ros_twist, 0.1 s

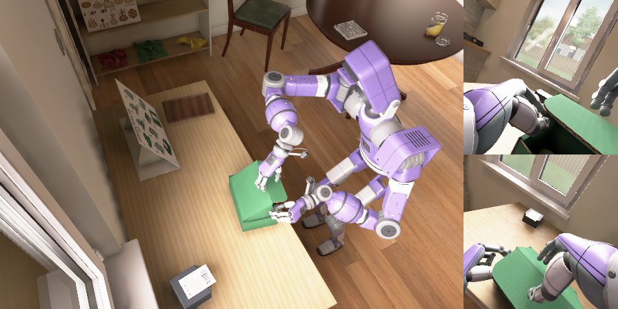R 521 27 192, -2 13 -99, 98 22 1, 57, tips 15 11 125, 24 82 126, 6 83 125, -10 40 66. L 541 114 115, 83 -43 -36, -54 -79 -29, 0, tips 20 -38 123, 23 -55 126, 5 -48 124, -11 -43 55. Base. Camera 969 649 1377, -24 -55 -80, -93 37 3

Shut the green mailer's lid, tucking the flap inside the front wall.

right_twist: {linear: {x: -0.016, y: -0.003, z: -0.045}, angular: {x: -0.01, y: 0.05, z: -0.22}}
right_gripper: {position: 0.057}
right_thumb: {thumb_x: 0.000, thumb_y: 0.000, thumb_z: 0.000}
right_index: {index_x: 0.000, index_y: 0.000, index_z: 0.000}
right_middle: {middle_x: 0.000, middle_y: 0.000, middle_z: 0.000}
right_ring: {ring_x: 0.000, ring_y: 0.000, ring_z: 0.000}
left_twist: {linear: {x: 0.000, y: 0.000, z: 0.000}, angular: {x: 0.00, y: 0.00, z: 0.00}}
left_gripper: {position: 0.000}
left_thumb: {thumb_x: -0.002, thumb_y: 0.019, thumb_z: 0.010}
left_index: {index_x: 0.004, index_y: -0.017, index_z: 0.012}
left_middle: {middle_x: 0.000, middle_y: -0.013, middle_z: 0.010}
left_ring: {ring_x: 0.000, ring_y: 0.000, ring_z: 0.000}
cmd_vel: {linear: {x: 0.000, y: 0.000}, angular: {z: 0.00}}
